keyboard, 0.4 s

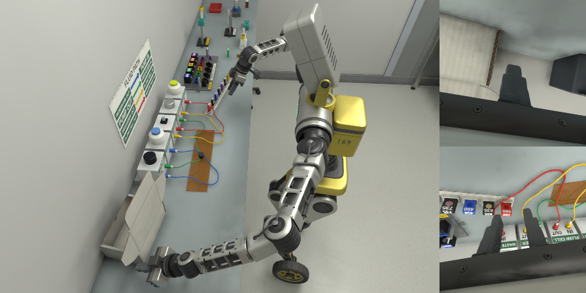R 29 888 1228, -42 91 -2, 5 0 -100, 32. L -289 984 392, -85 50 16, -18 0 -98, 0. Base. Camera 1047, -2 72 69, 100 3 0

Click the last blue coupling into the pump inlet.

L> a21 f4 w16
